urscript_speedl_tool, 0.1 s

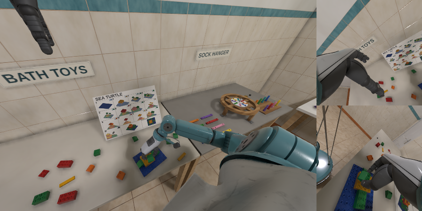R -44 556 273, 0 100 1, -92 1 -38, 15, tips 16 26 124, 15 67 125, 7 44 63. L -246 36 266, 0 100 0, 63 0 -77, 96, tips 15 12 123, 21 -106 124, 4 -106 125. Base. Camera 634, 0 62 79, 100 0 0

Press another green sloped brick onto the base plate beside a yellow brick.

speedl(in_tool([0.082, 0.103, 0.060, -0.01, -0.01, -0.89]), a=5) # right
rq_move(255) # right
set_thumb([0.000, 0.000, 0.000]) # right
set_index([0.000, 0.000, 0.000]) # right
set_middle([0.000, 0.000, 0.000]) # right
speedl(in_tool([0.000, 0.000, 0.000, 0.00, 0.00, 0.00]), a=5) # left
rq_move(0) # left
set_thumb([0.000, 0.000, 0.000]) # left
set_index([0.000, 0.000, 0.000]) # left
set_middle([0.000, 0.000, 0.000]) # left
set_base([0.000, 0.000, 0.00])
